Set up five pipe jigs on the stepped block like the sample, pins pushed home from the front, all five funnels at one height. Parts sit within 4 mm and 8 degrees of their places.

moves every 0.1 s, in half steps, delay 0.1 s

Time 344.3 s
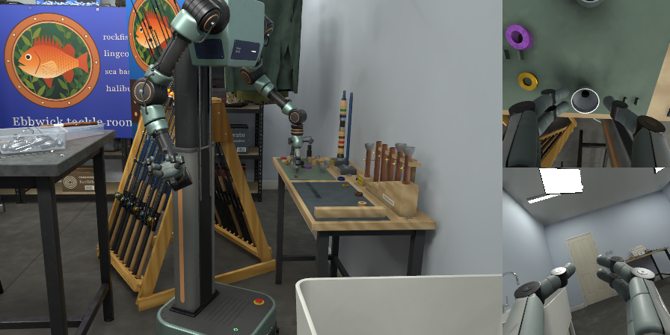C513 R436570562491455411404527496031t500475645i512523647m488523647e415524631 L560616765500600500506500400050t500534645i512467647m488467646e505507792

Lt500495500i500505500m500505500
Lt500495500i500505500m500504500
Lt500495500i500505500m500504500
Lt500495500i500505500m500504500
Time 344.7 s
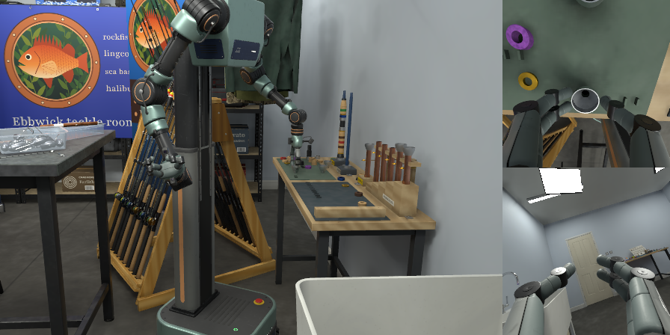C513 R436570562491455411404527496031t500475645i512523647m488523647e415524631 L560616765500600500506500400039t500528646i512473647m488472646e505507792

Lt500495500i500505500m500504500
Lt500498499i500502499m500501500
Lt500494498i500504499m500504499
Lt500490497i500507498m500507498
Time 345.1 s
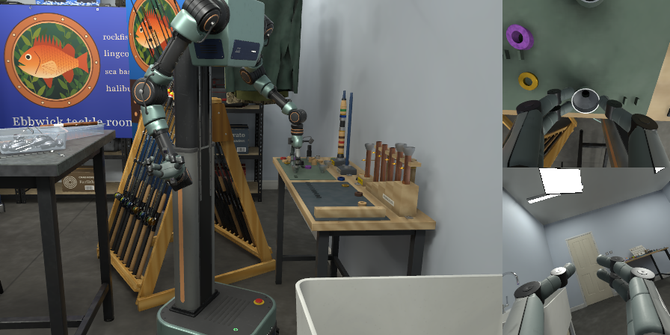C513 R436570562491455411404528496031t500475645i512523647m488523647e415524631 L560616765500600500506500400035t500526646i512475647m488474647e505507792

Lt500489497i500508498m500508498
L501492497t500489497i500509498m500509498
L501484497t500489497
L504470494
